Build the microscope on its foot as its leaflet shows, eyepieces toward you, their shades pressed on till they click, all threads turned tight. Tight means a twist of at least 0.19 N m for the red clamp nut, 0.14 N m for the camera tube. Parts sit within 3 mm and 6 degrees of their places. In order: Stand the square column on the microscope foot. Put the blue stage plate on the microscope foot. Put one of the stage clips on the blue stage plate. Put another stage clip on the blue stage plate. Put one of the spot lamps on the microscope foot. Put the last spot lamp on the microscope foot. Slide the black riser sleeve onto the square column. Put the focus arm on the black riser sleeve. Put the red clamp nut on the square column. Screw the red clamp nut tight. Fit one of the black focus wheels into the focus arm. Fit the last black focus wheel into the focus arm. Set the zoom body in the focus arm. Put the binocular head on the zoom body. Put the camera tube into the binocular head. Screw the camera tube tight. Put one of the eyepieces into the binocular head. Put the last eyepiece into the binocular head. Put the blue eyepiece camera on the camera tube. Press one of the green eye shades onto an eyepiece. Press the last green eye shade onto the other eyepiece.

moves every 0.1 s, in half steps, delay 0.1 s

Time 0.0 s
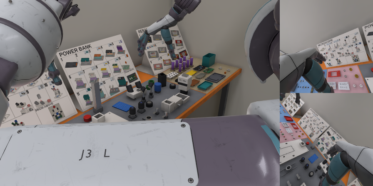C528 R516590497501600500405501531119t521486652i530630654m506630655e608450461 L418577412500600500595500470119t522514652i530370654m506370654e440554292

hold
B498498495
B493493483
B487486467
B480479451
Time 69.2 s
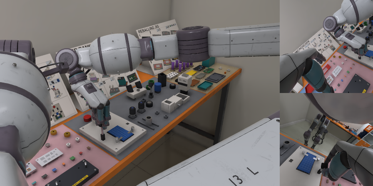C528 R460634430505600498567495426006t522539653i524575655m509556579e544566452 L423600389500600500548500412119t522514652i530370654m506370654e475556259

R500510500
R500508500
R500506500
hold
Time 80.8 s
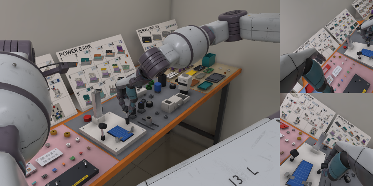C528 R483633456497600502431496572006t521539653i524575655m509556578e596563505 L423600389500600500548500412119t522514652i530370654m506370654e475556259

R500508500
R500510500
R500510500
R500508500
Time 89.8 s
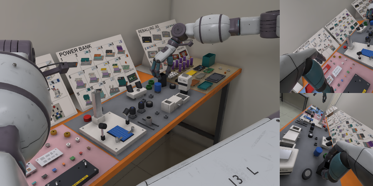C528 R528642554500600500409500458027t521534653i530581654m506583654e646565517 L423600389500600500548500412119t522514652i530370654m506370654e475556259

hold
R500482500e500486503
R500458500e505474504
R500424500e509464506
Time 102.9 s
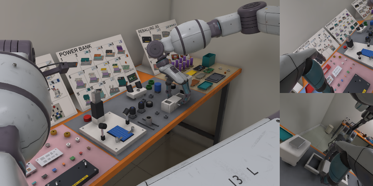C528 R541648503501600500577499436052t521522653i530595655m506595655e620557514 L423600389500600500548500412119t522514652i530370654m506370654e475556259

Rt500504500i500497500m500493500
Rt501504499i500496499m500499499
Rt501515497i500490498m500497498
Rt502524494i500484496m500493497
hold
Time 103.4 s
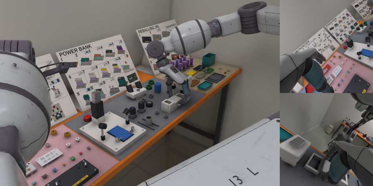C528 R541648503501600500577499436044t521527653i530591655m506592654e620557514 L423600389500600500548500412119t522514652i530370654m506370654e475556259

Rt502525494i499482496m500490498
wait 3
R500482500
R500462500
R500432500e511466505
R502408499e512456506
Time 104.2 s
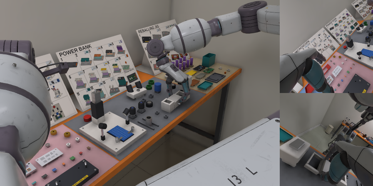C528 R541643503501600500577499436044t521527653i529590654m505591655e621554515 L423600389500600500548500412119t522514652i530370654m506370654e475556259

R500388500e516448506
R500382500e518448504
R496378498498502501500e507448503
R489384491499508498500e500434497
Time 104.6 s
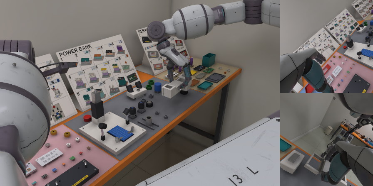C528 R541621503500600500577500436044t521527653i529590654m505591655e624543516 L423600389500600500548500412119t522514652i530370654m506370654e475556259

R463402472500522500500e479432491
R435426451498538501500e463450487
R416464435498552501500e453484487
R406482430498558501500e453504487
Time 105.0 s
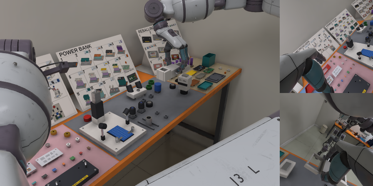C528 R532603496500600500563500422044t521527653i529590654m505591655e618533513 L423600389500600500548500412119t522514652i530370654m506370654e475557259

R402492428500560503500
R403496427498560504500
R405500425498560504500e465512488
R404496424499560506500e469500488
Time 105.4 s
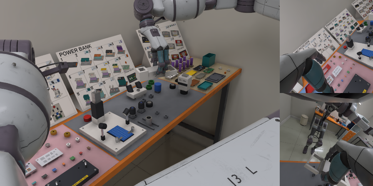C528 R512602482501600501525500403044t521527653i529590654m505591655e608535511 L423600389500600500548500412119t522514652i530370654m506370654e475556259

R404494424499560506500e471490487
R402492425499562506500e470486485
R402496425499562506500e468486483
R403496427500560507500e463478480
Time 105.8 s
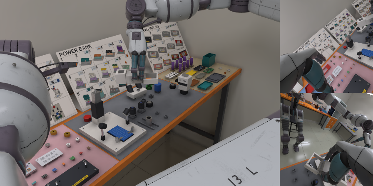C528 R492601467501600502482502402044t521526653i529590654m505591655e600532507 L423600389500600500548500412119t522514652i530370654m506370654e475556259

R410496429500556507500e465474478
R416498435499552506500e463470475
R430502444499544506500e466476477
R444504456500536507500e473476480
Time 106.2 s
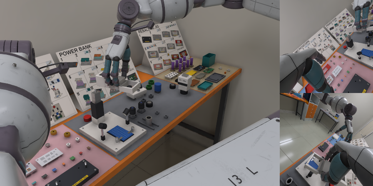C528 R473601454500600502446502416044t521527653i529590654m505591655e590526501 L423600389500600500548500412119t522514652i530370654m506370654e475556259

R463512472500524507500e482482486
R480516485499512506500
R491512494500506503500
hold
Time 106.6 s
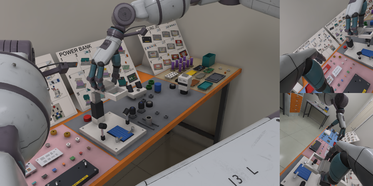C528 R466603448498600502434500425044t521527653i529590654m505591655e587524499 L423600389500600500548500412119t522514652i530370654m506370654e475556259

hold
hold
hold
R502502499502498503500t501525494i500483497m501491497
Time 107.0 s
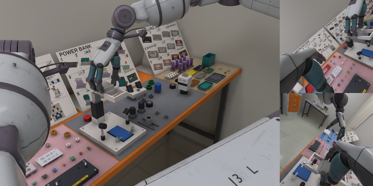C528 R466604448498600502434500425044t521526653i529590654m505591655e587524499 L423600389500600500548500412119t522514652i530370654m506370654e475556259

R502508499503496505500
R503510500
R501508502
R500506500501500502500
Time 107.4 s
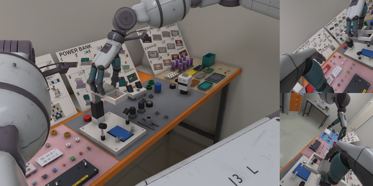C528 R466605448496600503435500424044t521526653i530590655m506591655e588525499 L423600389500600500548500412119t522514652i530370654m506370654e475556259

R500508500
R502506499
R500504500
R500502500
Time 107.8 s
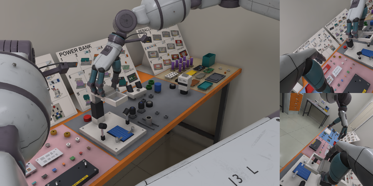C528 R466607448496600504435500424044t521526653i530590655m506591655e588526499 L423600389500600500548500412119t522514652i530370654m506370654e475556259

R500502500
R500502500
R500504500
R500508500
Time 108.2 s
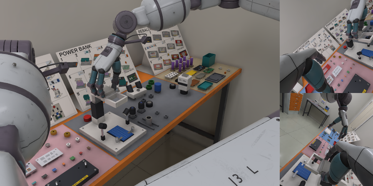C528 R466608448496600504435500424044t521526653i530590655m506591655e587527499 L423600389500600500548500412119t522514652i530370654m506370654e475556259

R502510499
R500510500e497504500
R500510500e500502500
R500512500e497506500
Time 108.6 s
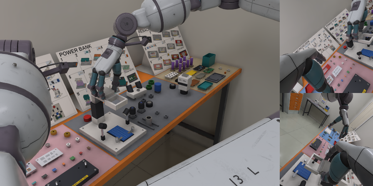C528 R466611448496600504435500424044t521526653i530590655m506591654e587528500 L423600389500600500548500412119t522514652i530370654m506370654e475556259

R500506500e500500500
R500508500e497506500
R502508499e497504500
R500506500e500502500
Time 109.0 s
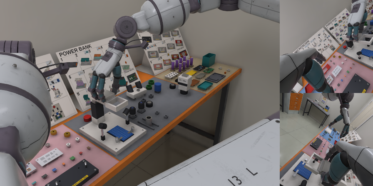C528 R466613448496600504435500424044t521526653i530590655m506591654e587529499 L423600389500600500548500412119t522514652i530370654m506370654e475556259

R502510499e497504500
R500510500e497506500
R500508500e497506500
R500506500e497504500
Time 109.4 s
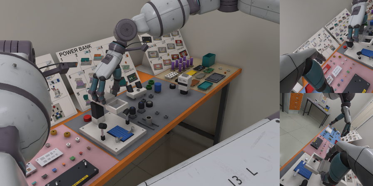C528 R466615448496600504435500424044t521526653i530590655m506591654e586530499 L423600389500600500548500412119t522514652i530370654m506370654e475556259

R502510499e497504500
R502510499e497504500
R500506500e497504500
R500506500e500502500
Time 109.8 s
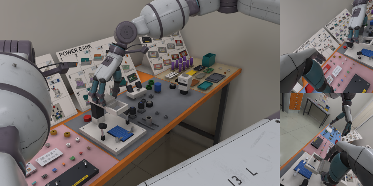C528 R466617448496600504435500424044t521526653i530590655m506591654e586531499 L423600389500600500548500412119t522514652i530370654m506370654e475556259

R500508500e497506500
R500504500e497504500
Re500500500
R500500500
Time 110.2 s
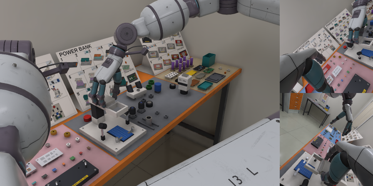C528 R466619448496600504435500424044t521526653i530590655m506591654e586532499 L423600389500600500548500412119t522514652i530370654m506370654e475556259

hold
hold
R500502500t501515497i500490498m500495498
Rt500503500i500498500m500499500
Rt500499500i500501500m500501500
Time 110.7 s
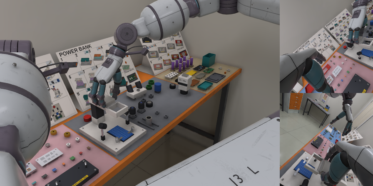C528 R466619448496600504435500424044t521526653i530590655m506591654e586532499 L423600389500600500548500412119t522514652i530370654m506370654e475556259

hold
Rt500500499i500501500m500501500
Rt499500500i500501500m500501500
Rt500497500i500504500m500504500
Rt500495500i500506499m500505500
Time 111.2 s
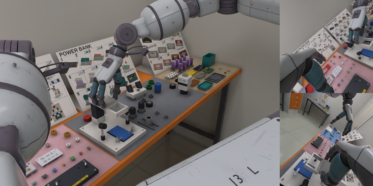C528 R466619448496600504435500424049t521524653i530593655m506593654e586532499 L423600389500600500548500412119t522514652i530370654m506370654e475556259

Ri500504499
Rt500498500i500501500m500501500
R500492500
R502476499
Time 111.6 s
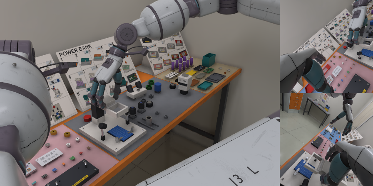C528 R466619448496600504435500424057t521519653i530597655m506597655e586532499 L423600389500600500548500412119t522514652i530370654m506370654e475556259

R502456499e508476501
R498438501e506464498
R480434514499504498500t500503500i500497500m500497500e497468492
R448454540498512497500t500505500i500494500m500495500e477490482
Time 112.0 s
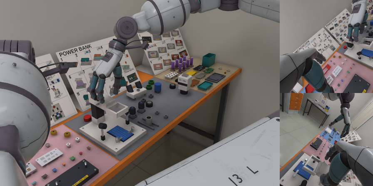C528 R466609448495600504435500424057t521520653i530597655m506597655e587526499 L423600389500600500548500412119t522514652i530370654m506370654e475556259

R416480565495520496500m500495500e452514471
R402498575495522496500t500504500i500496500m500496500e435528461
R403514574497522495500i500497500m500499500e433538455
R415538566498520497500t500499500i500499500m500499500e435552453
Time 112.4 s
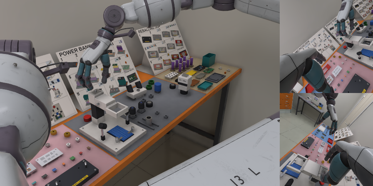C528 R450605461499600501425500433046t521525653i530590655m506591654e575531492 L423600389500600500548500412119t522514652i530370654m506370654e475556259

R433568551499516498500t500501500m500499500e444562456
R462598530500510500500t500504499i500497499m500498499e462566471
R484614512t500500501i500500499m500499500e480566482
R497616502t500500501i500501500
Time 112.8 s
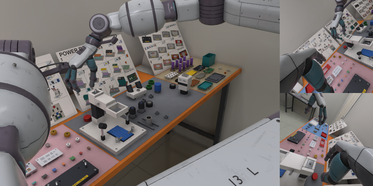C528 R439617470501600498420500440043t521526653i530589655m506590654e567541485 L423600389500600500548500412119t522514652i530370654m506370654e475556259

R500604500
R503588500
R500568500e496538491
R499546498
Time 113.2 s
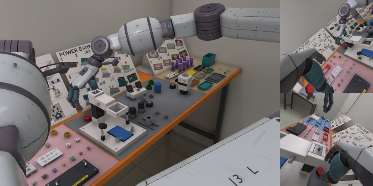C528 R438640470501600499419500441044t521526654i530590655m506590654e565557483 L423600389500600500548500412119t522514652i530370654m506370654e475556259

R499528498
R502514499
hold
hold
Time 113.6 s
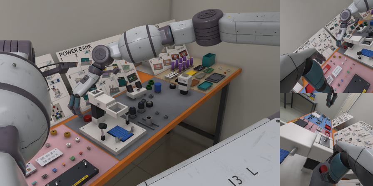C528 R438646470501600499419500441044t521526654i530590655m506590654e564559482 L423600389500600500548500412119t522514652i530370654m506370654e475556259

hold
R500514500500504500500
R500530500500508500500
R500536500500508500500
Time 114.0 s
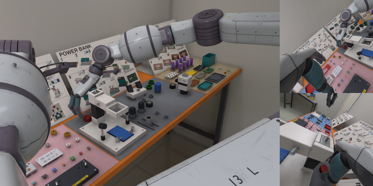C528 R439647470501600500418500442044t521526654i530590655m506590654e564560482 L423600389500600500548500412119t522514652i530370654m506370654e475556259

R499528498501506502500
R500516500
R500506500500502500500
hold
